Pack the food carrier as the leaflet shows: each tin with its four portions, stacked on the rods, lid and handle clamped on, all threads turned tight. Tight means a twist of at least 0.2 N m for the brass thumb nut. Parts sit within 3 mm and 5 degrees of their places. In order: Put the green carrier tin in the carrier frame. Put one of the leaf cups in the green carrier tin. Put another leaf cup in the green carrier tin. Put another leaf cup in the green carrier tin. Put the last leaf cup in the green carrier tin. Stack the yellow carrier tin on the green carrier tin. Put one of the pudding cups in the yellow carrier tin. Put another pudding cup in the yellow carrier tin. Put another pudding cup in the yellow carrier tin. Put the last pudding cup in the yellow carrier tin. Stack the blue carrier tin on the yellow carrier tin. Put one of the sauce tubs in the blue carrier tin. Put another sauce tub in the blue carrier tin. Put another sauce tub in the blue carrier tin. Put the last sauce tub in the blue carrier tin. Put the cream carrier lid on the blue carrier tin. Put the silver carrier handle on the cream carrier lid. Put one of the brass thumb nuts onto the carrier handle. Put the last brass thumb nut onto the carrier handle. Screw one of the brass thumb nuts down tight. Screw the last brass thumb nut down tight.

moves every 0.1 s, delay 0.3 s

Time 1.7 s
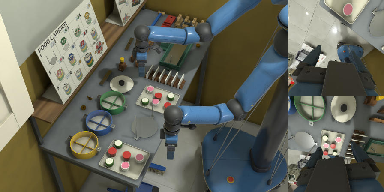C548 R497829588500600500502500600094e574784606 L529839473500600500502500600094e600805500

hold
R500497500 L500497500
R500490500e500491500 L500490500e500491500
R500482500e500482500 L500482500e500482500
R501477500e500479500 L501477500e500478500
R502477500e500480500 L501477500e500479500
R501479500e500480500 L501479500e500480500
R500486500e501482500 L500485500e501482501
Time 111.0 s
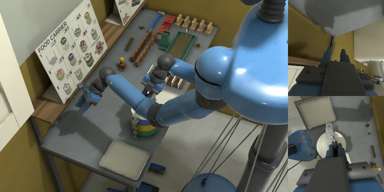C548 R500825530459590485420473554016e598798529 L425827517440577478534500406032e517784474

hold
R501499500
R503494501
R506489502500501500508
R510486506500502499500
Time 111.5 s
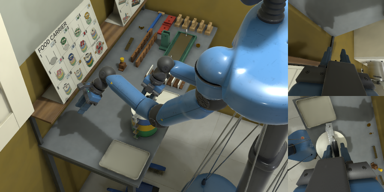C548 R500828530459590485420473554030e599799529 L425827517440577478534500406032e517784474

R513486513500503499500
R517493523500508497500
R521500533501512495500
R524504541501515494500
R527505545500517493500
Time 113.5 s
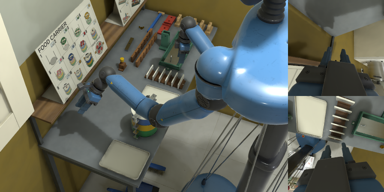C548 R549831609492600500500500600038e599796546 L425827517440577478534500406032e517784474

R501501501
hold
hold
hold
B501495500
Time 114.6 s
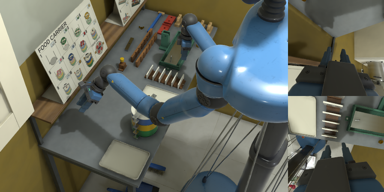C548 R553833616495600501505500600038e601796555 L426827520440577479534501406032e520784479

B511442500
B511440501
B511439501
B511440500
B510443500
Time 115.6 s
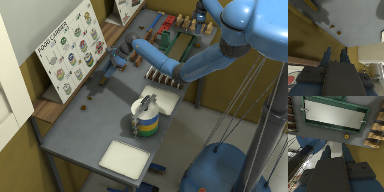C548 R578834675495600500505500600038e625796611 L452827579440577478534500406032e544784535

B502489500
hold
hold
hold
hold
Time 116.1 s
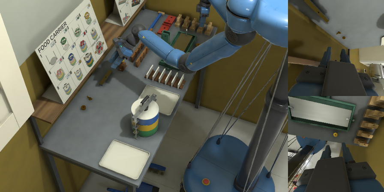C548 R584834689495600500505501600038e631796626 L458827593440577478534500406032e550784549

hold
hold
R501502501 L501501501
R500506499e500506500 L500506499e500506500
R499511498e500514500 L499513498e500514500
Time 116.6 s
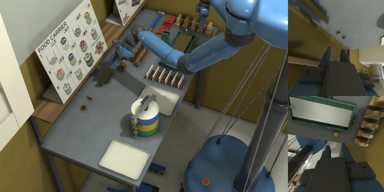C548 R584833688495600500505500600038e631796625 L457827592440577478534500406032e550784549

R499517499e500519500 L499518499e500519500
R500523501e500520500 L500522500e500520500
R501525501e501520499 L501524501e500520500
R501522500e500520499 L501522501e500520500
R500520500e500520500 L500521500e500520500
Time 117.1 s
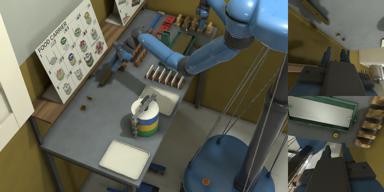C548 R584839688495600500505500600038e631801625 L457832592440577478534500406032e550789549

R500520499e500520500 L500520499e500520500
R500519499e500520500 L500519499e500520500
R500519500e500520500 L500519500e500520500
R500519500e500520500 L500519500e500520500
R500519500e500520500 L500519500e500520500
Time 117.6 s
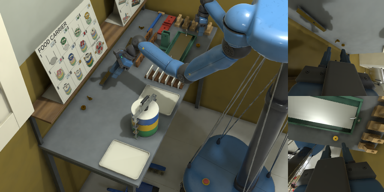C548 R584852689495600500505500600038e631812625 L458845592440577478534500406032e550800549

R500519500e500520500 L500519500e500520500
R500518500e500520500 L500519500e500520500
R500518500e500520500 L500518500e500520500
R500516500e499520501 L500515500e500520500
R501510500e499516501 L500510500e500516500
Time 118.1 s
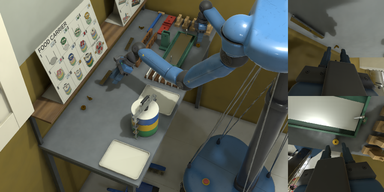C548 R584863689495600500505500600038e631823625 L458856592440577478534500406032e550811549

hold
R500500500
hold
L501501499
hold
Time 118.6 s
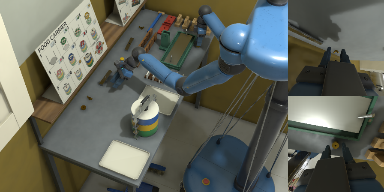C548 R584869689495600500505500600038e631832626 L457863592440577478534500406032e550820549

L499500499500500500505
L495501496
L489502491
L479503483
L470505475
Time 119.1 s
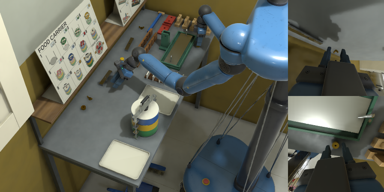C548 R584869689495600500505500600038e631832626 L457863592440577478534500406032e550820549

L464506470
L460507467
L459507466
L460506466
L464505469
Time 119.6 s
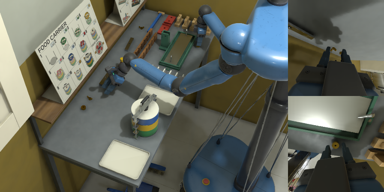C548 R584869689495600500505500600038e631832625 L444865581440577478535500406037e544818546

L469505474
L478503482
L488501490
L495500496
hold
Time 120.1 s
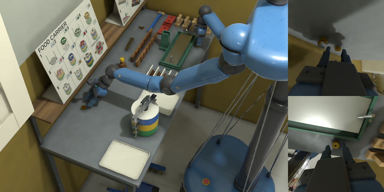C548 R584869689495600500505500600038e631832625 L424869563440577478535500406037e529809541

hold
hold
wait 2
L500500501
hold
hold
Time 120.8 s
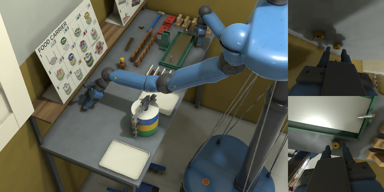C548 R584869689495600500505500600038e631832625 L420870560440577478534500406037e527807541

R500501500 L500501499
R501506499 L498504498
R501512498 L495508497
R501514498 L494509497
R500513499500500500482 L495508498499500500483
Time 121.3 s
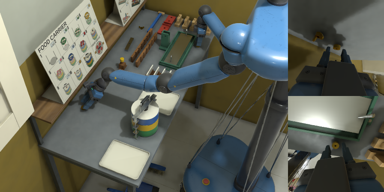C548 R584870689495600500505500600038e631832625 L420870560440577478534500406037e526806541

R500508500 L497505499
hold
hold
R501500499
hold
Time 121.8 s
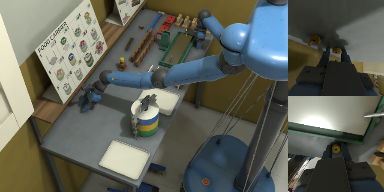C548 R584876688495600500505500600026e632832624 L417874559440576478534500406030e521800542

R500499500500500500493 L501499500500500500493
R500493500500500500504 L503495501500500500504
R500487500 L507490503
R500485500 L518486506
R501486499 L530485510
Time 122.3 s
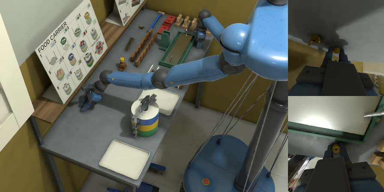C548 R584876688495600500505500600025e632832624 L418874559440577477534499406024e521800542

R501491500 L540487514
L546488516
L499500499500500500500
hold
hold
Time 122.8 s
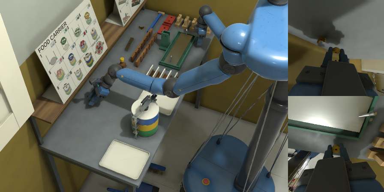C548 R584869688495600500505500600025e631832625 L428868563440576478534500406024e534813540

R500500499
hold
L501500500
L503501504
L506502511
R500499500 L512502521
L519500528
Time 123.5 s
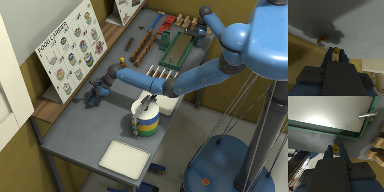C548 R584870688495600500505500600025e632832625 L428867564439576478534501406024e534814540

L530497527
L538494521
L539493510
L536491501
L526493498
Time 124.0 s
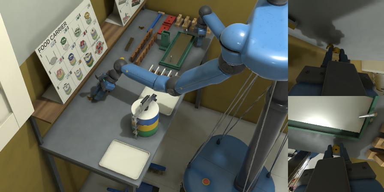C548 R584870688495600500505500600025e632832625 L434868574439576478534500406024e539816544

L515496498
L507498499
hold
hold
hold
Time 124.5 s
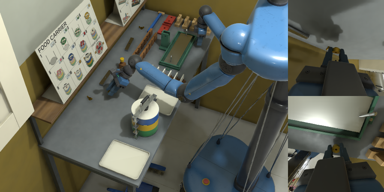C548 R584869688495600500505500600025e632832625 L453864578439576478534501406024e552824541

hold
R500496500e500496500 L500496499e500496500
R500490500e500490500 L500490500e500490500
R500484500e500484500 L501484500e500484500
R501478499e500481500 L501479500e500480500
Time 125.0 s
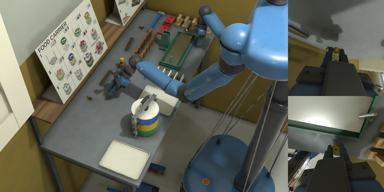C548 R584869688495600500505500600025e632832625 L454863578439576478534500406024e552824541

R501474499e500479501 L500474500e499479500
R500475500e499479501 L500475500e499479501
R500478500e500480501 L500478499e500480500
R500480500e500480500 L500480500e500480500
R500480500e500480500 L500480500e500480500
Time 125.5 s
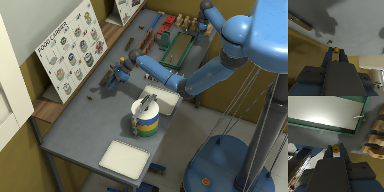C548 R584858688495600500505500600025e631823625 L454852578439576478534500406024e552815541

R500480500e500480500 L500480500e500480500
R501481500e500480500 L501480500e500480500
R501480500e500480500 L501480500e500480500
R500479499e500480500 L500480500e500480500
R500479500e500480500 L500480499e499480500
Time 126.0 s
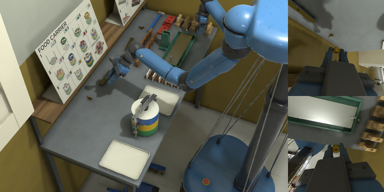C548 R584847688495600500505500600025e631812625 L453841578439576478534500406024e552804541

R500480500e500480500 L500480499e500480500
R500483500e501480499 L500482500e500480500
R500487500e501482498 L500487500e500481500
Re501490499 L501493500e500489500
hold
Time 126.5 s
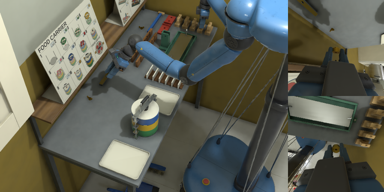C548 R584836688495600500505500600025e631801625 L454830578439576478534500406024e552793541

hold
R500498500
hold
hold
B500503500
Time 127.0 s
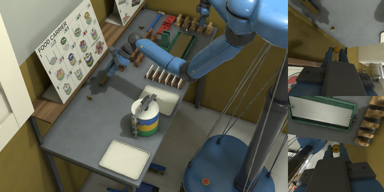C548 R584834688495600500505500600025e632796625 L454827578439576478534500406024e552788541

B498509500
L499500499 B497517500
B495524500
B494531501
B493538501
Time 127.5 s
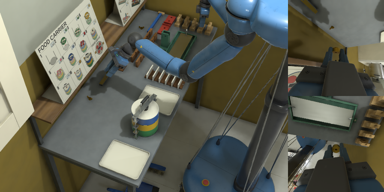C548 R584834687495600500505501600025e631796623 L453827577439576478534500406024e551788539

B492544500
B491547500
B491550500
B490553500
B490554501
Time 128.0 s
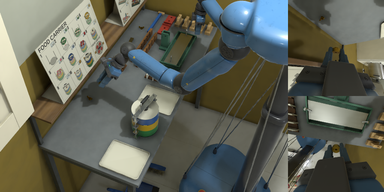C548 R576833669495600500505500600025e623796606 L445827559439576478534500406024e544788522

B490553501
B490552500
B490550500
B491546501
B492541501
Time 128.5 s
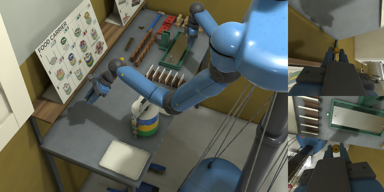C548 R564833641495600500504500600025e612796578 L434828530439576478534500406024e532788494

B494535500
B495528500
B496522500
B497514500
B499506500
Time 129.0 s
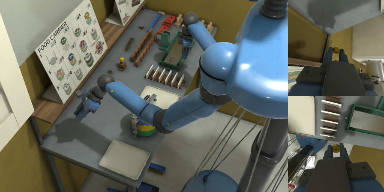C548 R553833616495600500504500600025e602796555 L423828505439576478534501406024e523788471

hold
hold
hold
hold
hold
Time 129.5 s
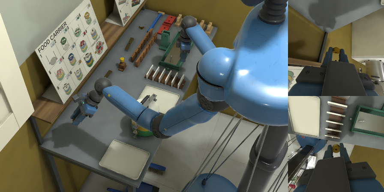C548 R551833611495600500504500600025e599796549 L421828500439576478534501406024e520788465

R496498494500498500500 L504499500500502500500
R491498489500496500500 L511499502500505500500
R483498481500494500500 L522499505500509500500
R476497472500491500500 L531498508500513500500
R470496464500488500500 L540499510500517500500
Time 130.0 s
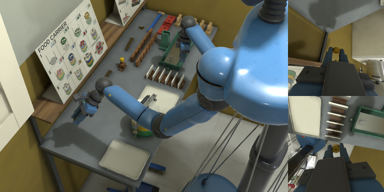C548 R551833611495600500503500600025e599796549 L422827501439576479533500406024e521788464

R466496459500486501500 L546499512500520500500
R464495458500486501500 L549498512500522500500
R463495458499486500500 L551498513500522500500
R463495459499486500500 L551499513500522500500
R464496460499486501500 L551499514500522499500
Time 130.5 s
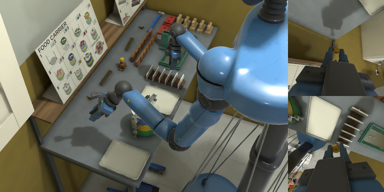C548 R535832592495600500481499598025e596796544 L443827507435576499502500400024e536796455

R464495460499486501500 L550499514500522499500
R464495459500486500500 L548499512500521500500
R464495459500486500500 L541499510500518500500
R466496460499487501500 L531500508500514499500
R479496464499487501500 L518504505501508499500
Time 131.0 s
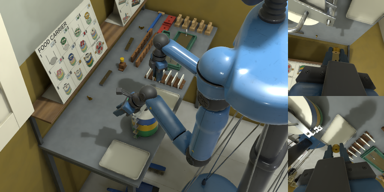C548 R514829569496600498455500590025e588795540 L472826515441576525461500408024e553800440

R495497469500487501500 L508507503501504500500
R515498477500488500500 L504505501
R528500485500490500500
R524503491499493500500
R513506496499496500500
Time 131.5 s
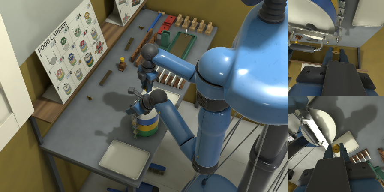C548 R504827549496600497434500575025e580793535 L484828518446576536444500417024e559800432

R505505499
hold
hold
hold
hold
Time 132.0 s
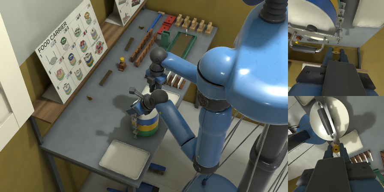C548 R513829546496600496427500569025e589796532 L484828518446576536444500417024e559800432

hold
R501500500 L501499501
R501500501
hold
hold
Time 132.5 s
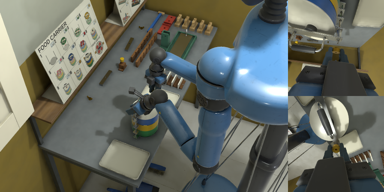C548 R513829546496600496428500569025e589796532 L484828518446576536445500417024e559800432

hold
L501499500
L502499499
R499500501 L503499497
R499501502 L506500495
R500503501 L509501493
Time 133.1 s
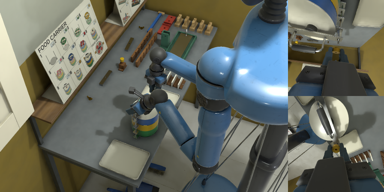C548 R513829546496600496428500569025e589796532 L484828518446576536445500417024e559800432

R500504500 L510500493
R501503499 L508500495
R501502499501500500500 L505501497
R500502500 L502502499
R500502500 L500502500
